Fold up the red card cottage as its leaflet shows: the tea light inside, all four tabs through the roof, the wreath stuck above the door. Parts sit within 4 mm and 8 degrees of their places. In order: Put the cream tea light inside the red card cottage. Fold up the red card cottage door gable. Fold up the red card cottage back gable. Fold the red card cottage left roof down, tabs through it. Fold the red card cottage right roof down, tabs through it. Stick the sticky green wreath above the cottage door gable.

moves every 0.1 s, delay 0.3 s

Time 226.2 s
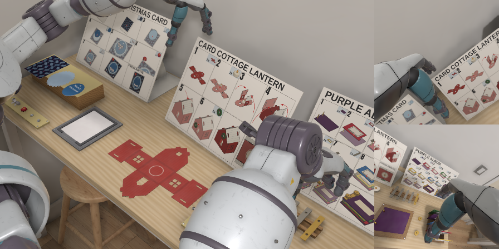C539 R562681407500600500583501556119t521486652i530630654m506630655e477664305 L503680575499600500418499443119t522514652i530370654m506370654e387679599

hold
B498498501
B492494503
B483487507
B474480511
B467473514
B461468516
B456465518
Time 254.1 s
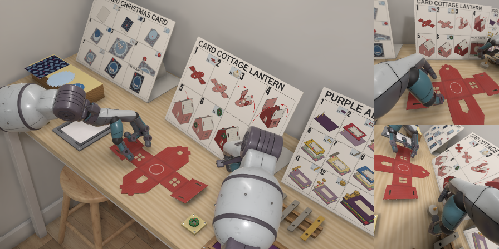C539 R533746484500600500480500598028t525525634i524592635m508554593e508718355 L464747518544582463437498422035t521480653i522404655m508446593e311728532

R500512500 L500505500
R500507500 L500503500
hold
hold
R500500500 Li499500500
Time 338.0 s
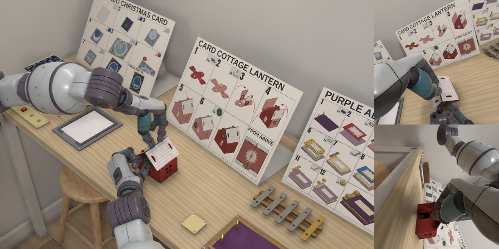C539 R468737491545544578432461562000t521543653i524573655m509554593e488757330 L479724503511599491438500422003t521460654i524427655m509446593e356705534

R490491476 L492479507t500502500i499495500
R490488470t501495500i499504500 L489473509t501500499i499494500
R491485469t501498500i500502500 L488472511t501497499i500497500
R493486471t500495500i499505500 L488473511t501501499i500495500e490484505
R495488476t500499500i500501500 L490479510t500501500i500498500
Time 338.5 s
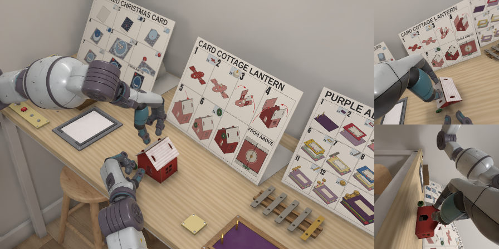C539 R463733481545544578431461561006t521539653i524577655m509554593e488756322 L475715506511599491438500422013t521467654i523420655m509446593e354702535

R496492483t500496500i499504500 L493485507t500504500i499495500
R498495491t500494500i499506500 L496492504t500506500i499494500
R500498497t500491500i499509500 Lt500505500i499495500
hold
hold
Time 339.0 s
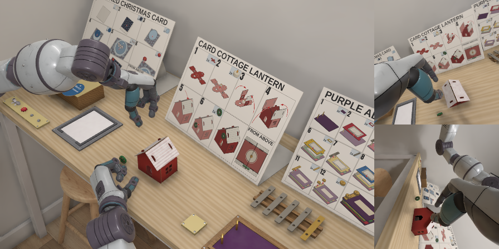C539 R461728471545544578431461561013t521534653i523582655m509554593e488751312 L472707509511599491438500422019t521469653i523415655m509446593e351697537

hold
hold
R499502503499499499500t500504500i500497500
R497504507499499498500t500507500i500493500
R494507514498499497500t500511500i501490500
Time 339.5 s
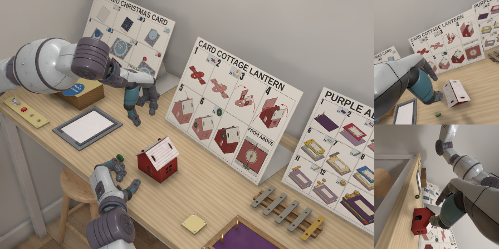C539 R461728471545544578431461562023t521528653i522588655m509554593e488751312 L472707510511599491438500422023t521472653i522412655m509446593e351697537

R491510519497499497500t500510500i501493500
R489512525496499496500t500504500i501493500
R487514527496499495500t500504500
R486514529496498494500t501506498i501492498m500500499
R486515529495498494500t500501500i500498500m500500501
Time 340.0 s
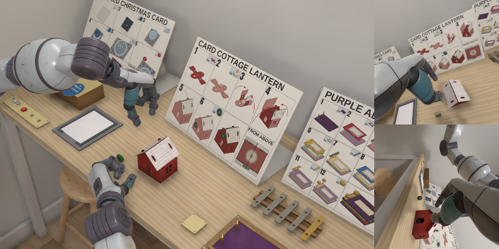C539 R458732479545545577429467562007t521539653i523579655m509554593e489754322 L472707510511599491438500422023t521472653i522412655m509446593e351697537

R486515530495498494500t500501500
R486515529495498494500t500498501m500500501
R487513526496499495500
R489510522497499496500
R492508516497499497500
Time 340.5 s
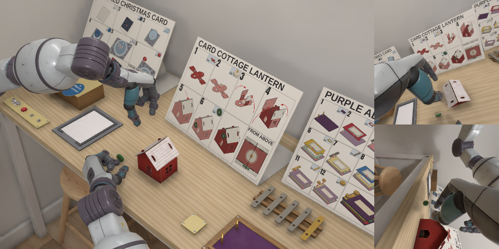C539 R451740494548546575424480561003t522541653i524575655m509554593e488758341 L472707510511599491438500422023t521472653i522412655m509446593e351697537

R495505510
R497502505
R499501501
hold
hold
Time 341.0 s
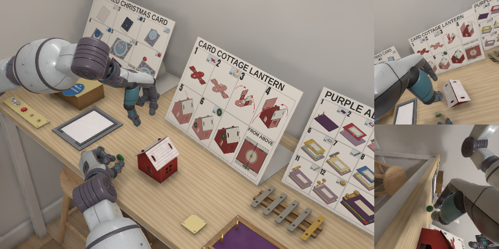C539 R448743501549547573422486561003t522541653i524575655m509554593e487759351 L472707510511599491438500422023t521472653i522412655m509446593e351697537

hold
R498503503
R496507506
R494512510
R494513512
R496512512
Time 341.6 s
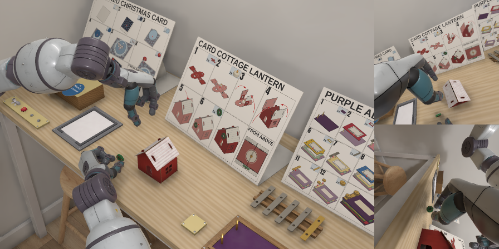C539 R447745502549547573422486561003t522541653i524575655m509554593e486760352 L472707510511599491438500422023t521472653i522412655m509446593e351697537

R499508510
R502505507
R503502505
hold
hold
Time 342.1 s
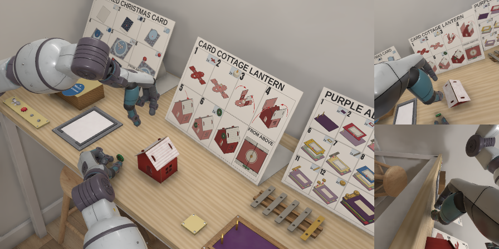C539 R446749507549547573422486561003t522541653i524575655m509554593e483763355 L472707510511599491438500422023t521472653i522412655m509446593e351697537

hold
R500500501500501500500
R501500502500502500500
R501500503500503500500
R501500502500503500500
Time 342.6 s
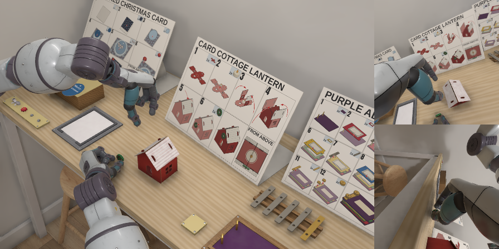C539 R446750508549547573423486562003t522541653i524575655m509554593e483763356 L472707510511599491438500422023t521472653i522412655m509446593e351697537

hold
R500500501
hold
Rt500503500i501497500
Rt500506500i501494500
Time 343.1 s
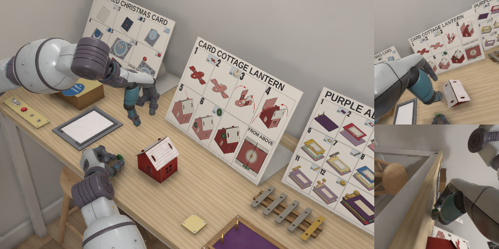C539 R447749509552547571425485564003t522541653i524575655m509554593e481765357 L472707510511599491438500422023t521472653i522412655m509446593e351697537

Ri501494500
Rt499505500i500493500
Rt499505500i500494500
Rt500505500
Rt501503499i501495499m500500498
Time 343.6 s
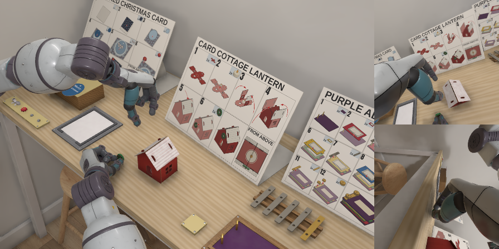C539 R447749509552547571425486564000t522547653i525569656m509554593e481765358 L472707510511599491438500422023t521472653i522412655m509446593e351697537

Rm500500496
hold
Rm500500496
R500500500t500504499
R500499500
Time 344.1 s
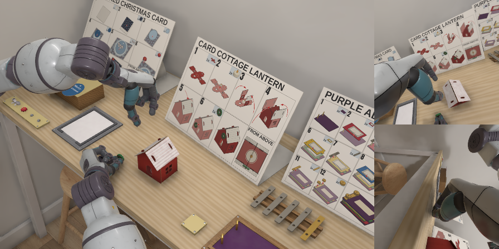C539 R447749509552547571425486564000t521547654i525566656m509554590e481765358 L472707510511599491438500422023t521472653i522412655m509446593e351697537

R500497500
R499496499
R499495499
R499495498
R499496499
hold
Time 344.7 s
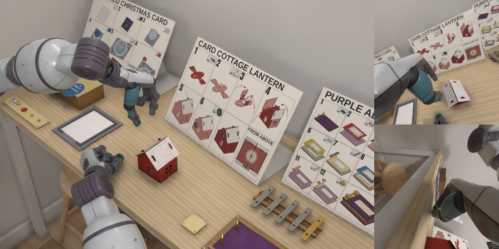C539 R446748509552547571425486564000t521547654i525566656m509554588e482764358 L472707510511599491438500422023t521472653i522412655m509446593e351697537

hold
hold
R501499498499501499500 L501502499t500494500i500504500
R503497495 L503504498t501491500i501507500
R505496490498501498500 L505507496500501500500t500488500i501510500
R507495486497502497500 L507510494t500495500i501511500
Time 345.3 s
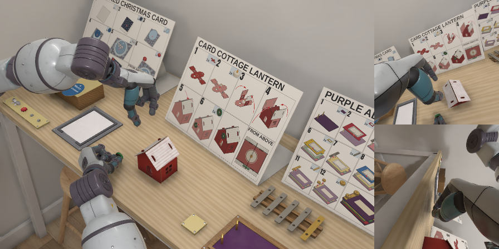C539 R446747508552547571425486565000t521547654i525566656m509554588e482764358 L472707510511599491438500422022t521471653i522412655m509446593e351697537

R510492483495503495500 L508513492t500496500i501505500
R513491482494503494500 L509515491500501500500t500500499i500501500
R516490481494503494500 L510515492t500495499i500503499m500500498
R518491482494503494500 L510515492500501500500t500499500i500501500m499500500
R520490483494503494500 L508514493t500501500
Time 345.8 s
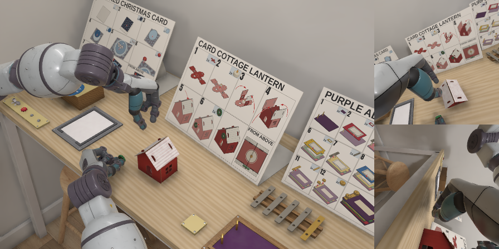C539 R451744501558547566427495568000t521547654i525566656m509554588e486760355 L475713506511599491437500422006t522461653i524424655m509446593e354700536

R521490485494504494500 L505513494500501500500t500498499i500504499m500500498e504503498
R519491487494504494500 L503511497t500499500i500501500m500500501
R517492490495503495500 L501509499i500501500m501500500
R515494494496502496500 L500509500t500497500i500502500m500500498
R513496497497502497500 L500508500m500501496
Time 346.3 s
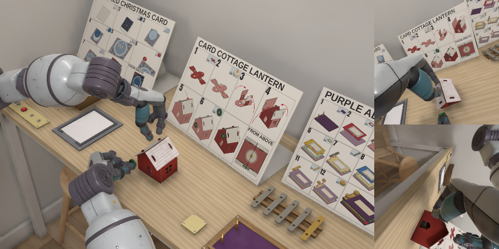C539 R460740493566547559430508571000t521547654i525566656m509554588e493751352 L479719503510599491436499423003t522459652i524427654m508446592e356703534

R510497498 L501505500t500501500i500499500m500500501
R506498499499501499500 L500503500t500502501
L500501500
hold
R500500500
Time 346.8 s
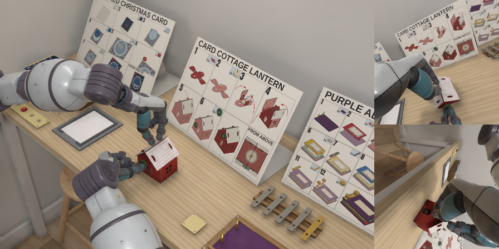C539 R467737490570546554433516573000t521547654i525566656m509554588e496747351 L479722503510599491436500423001t522458653i524427654m509446592e356705534

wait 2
L500502500
L500504500
L500506500
L500506500
L500506500
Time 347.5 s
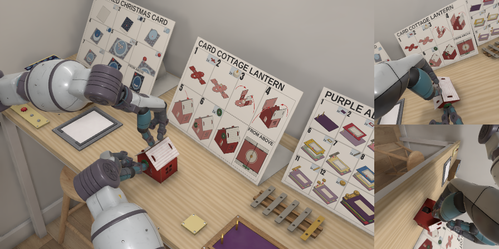C539 R467737490570546554433516573000t521547654i525566656m509554588e496747351 L479723503510599491436500423003t522459654i524426655m509446593e356705534

L500507500
hold
Lt499500500
L501506501t499501500
hold
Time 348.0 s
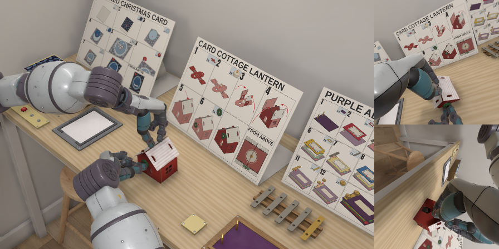C539 R467737490570546554433516573000t521547654i525566656m509554588e496747351 L479724503510599490436499423002t522458653i524426655m509446593e355706534

hold
R502500503 Li500499501
R503501505
R504501506
R504501505
R505500504 Li499498500
R504500503 Lt498501500
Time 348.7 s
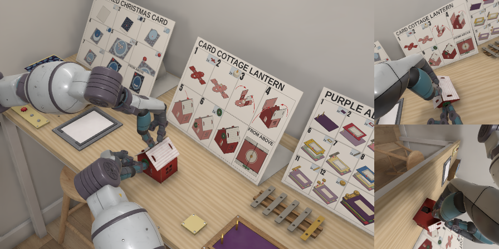C539 R467737491570546554433516573000t521547654i525566656m509554588e496747352 L479724503511599491436500423002t522458653i524427655m509446593e355706534

R503501503
R502501503
hold
hold
Li499498501
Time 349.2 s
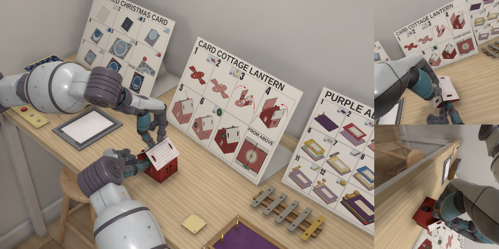C539 R469737493570546554433516573000t521547654i525566655m509554588e496747353 L479724503511599491436500423002t521458653i524426655m509446593e355706534

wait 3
R502501502 Lt499502501
hold
R502501502
R503501502 L501507501
hold
hold
L500507500
R503501502 Lt499503501i500497500
R503501503
